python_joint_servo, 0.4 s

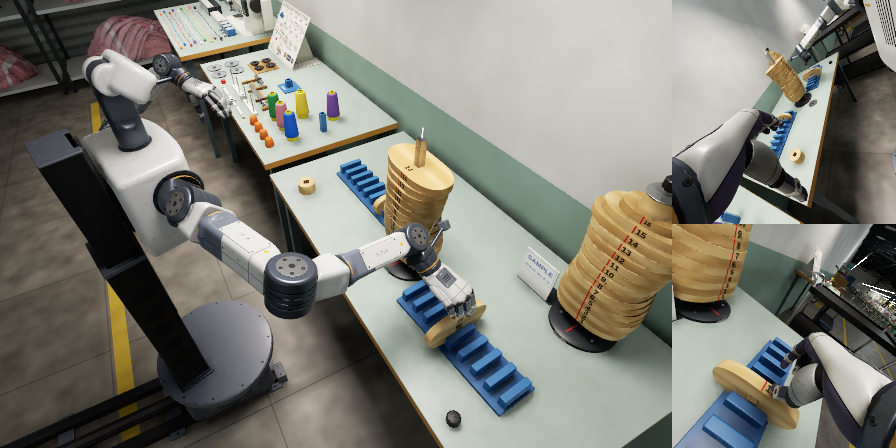R joints 131 87 -146 88 41 -72 107, 459 -727 149, 16 -19 -97, 0 -98 20, 15, tips 15 26 125, 15 68 126, 6 43 74, -10 41 66, -22 39 59. L joints 8 68 26 130 121 -78 -25, 355 251 333, 12 -32 -94, -32 88 -34, 96, tips 15 12 123, 21 -106 124, 4 -106 125, -13 -107 122, -28 -104 102. Torso joints 591. Base. Camera -110 -998 998, 44 58 -69, 76 -65 -6
right.servo_j([2.280, 1.516, -2.547, 1.529, 0.723, -1.259, 1.868])
right.gripper.move(0.015)
right.move_thumb(0.015, 0.026, 0.125)
right.move_index(0.015, 0.068, 0.126)
right.move_middle(0.006, 0.043, 0.074)
right.move_ring(-0.010, 0.041, 0.066)
right.move_little(-0.022, 0.039, 0.059)
left.servo_j([0.132, 1.195, 0.449, 2.260, 2.115, -1.367, -0.441])
left.gripper.move(0.096)
left.move_thumb(0.015, 0.012, 0.123)
left.move_index(0.021, -0.106, 0.124)
left.move_middle(0.004, -0.106, 0.125)
left.move_ring(-0.013, -0.107, 0.122)
left.move_little(-0.028, -0.104, 0.102)
torso.move(0.591)
base.move(0.000, 0.000, 0.000)

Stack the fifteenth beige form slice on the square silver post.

right.servo_j([2.009, 1.467, -2.295, 1.414, 0.934, -1.210, 1.982])
right.move_ring(-0.010, 0.040, 0.065)
right.move_little(-0.021, 0.039, 0.059)
left.servo_j([0.125, 1.192, 0.452, 2.261, 2.112, -1.367, -0.444])
torso.move(0.593)
